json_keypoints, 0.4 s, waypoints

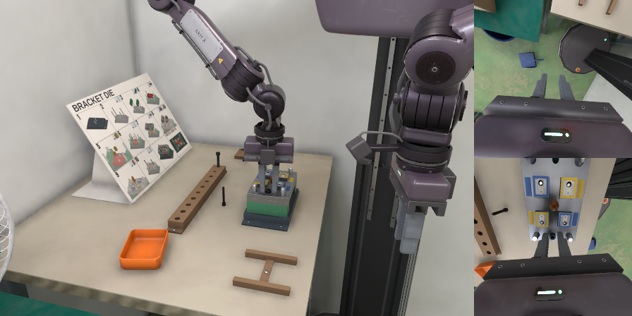R 131 -217 92, -1 1 -100, -49 87 1, 17. L 299 139 185, 1 0 -100, -86 -50 0, 24. Camera 842 251 531, -72 -57 -39, -62 79 -1
{"right": {"points": [131.7, -217.9, 211.5, 140.0, -233.6, 91.4, 121.8, -200.9, 91.7]}, "left": {"points": [298.0, 139.0, 304.8, 279.6, 127.6, 184.7, 317.7, 149.8, 184.9]}}

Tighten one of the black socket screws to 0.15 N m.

{"right": {"points": [131.9, -218.3, 211.4, 140.6, -220.6, 91.3, 121.2, -214.1, 91.5]}, "left": {"points": [297.9, 139.0, 304.8, 279.5, 127.5, 184.7, 317.5, 149.7, 184.8]}}
